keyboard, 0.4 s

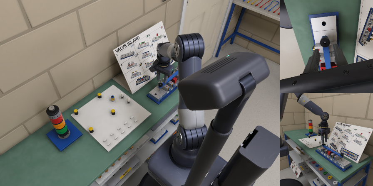R 130 978 937, 1 100 1, -84 0 54, 34. Base. Camera 1904, 0 76 65, 100 0 0

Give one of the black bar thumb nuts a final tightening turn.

> a8 f11 s8 q11
